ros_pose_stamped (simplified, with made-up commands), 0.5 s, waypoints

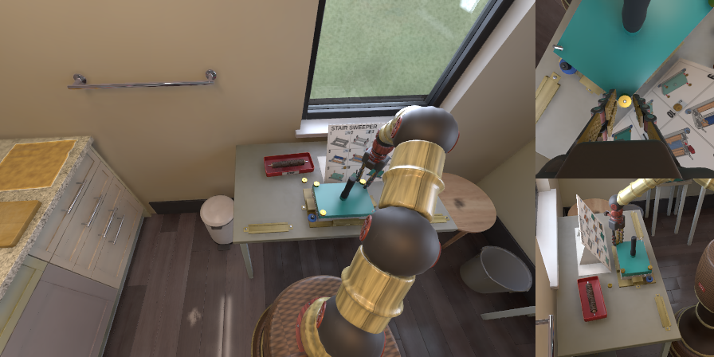R 537 -437 96, -1 0 -100, 87 50 -1, 33. Base. Camera 50 165 951, 58 -16 -80, -27 -96 0
pose: {position: {x: 0.5375, y: -0.4374, z: 0.0965}, orientation: {x: -0.500, y: -0.866, z: 0.001, w: 0.003}}
gripper: {position: 0.0333}
base: {forward: 0.0000, left: 0.0000, turn_left: 0.000}

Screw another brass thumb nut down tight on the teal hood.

pose: {position: {x: 0.5371, y: -0.4376, z: 0.0964}, orientation: {x: -0.455, y: -0.890, z: 0.001, w: 0.000}}
gripper: {position: 0.0193}
